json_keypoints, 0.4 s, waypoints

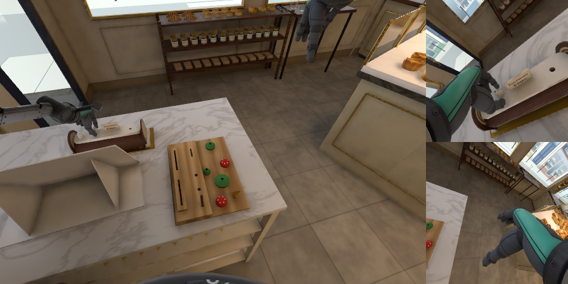R 589 -153 440, 0 0 -100, 100 0 0, 96, tips 15 -12 123, 21 106 124, 4 106 125, -13 107 122, -28 104 102. L 576 540 95, 4 2 -100, -93 -37 -5, 16, tips 15 -25 124, 15 -68 125, 7 -43 72, -10 -40 63, -22 -39 57. Base. Camera 81 10 626, 67 8 -74, 12 -99 0
{"right": {"points": [588.3, -153.6, 560.4, 530.6, -153.5, 440.3, 646.6, -153.4, 440.6], "thumb": [14.9, -12.0, 123.1], "index": [21.1, 105.6, 124.2], "middle": [4.0, 106.3, 125.3], "ring": [-12.5, 106.7, 121.6], "little": [-28.1, 104.4, 102.2]}, "left": {"points": [571.1, 537.3, 214.9, 559.3, 533.7, 94.2, 592.6, 546.8, 95.8], "thumb": [15.4, -24.9, 124.3], "index": [15.1, -68.4, 125.2], "middle": [6.5, -43.1, 72.1], "ring": [-9.8, -40.2, 62.6], "little": [-21.6, -38.9, 56.7]}, "base": [0.0, 0.0, 0.000]}

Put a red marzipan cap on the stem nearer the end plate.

{"right": {"points": [588.2, -153.6, 560.5, 530.5, -153.6, 440.4, 646.5, -153.5, 440.6]}, "left": {"points": [569.5, 507.2, 261.6, 549.6, 500.6, 140.7, 597.2, 519.5, 142.7], "thumb": [15.4, -13.5, 124.3], "index": [15.1, -80.0, 125.2], "middle": [6.2, -43.2, 74.3], "ring": [-9.8, -40.2, 65.2], "little": [-21.5, -39.0, 59.8]}, "base": [0.1, -0.1, 0.000]}
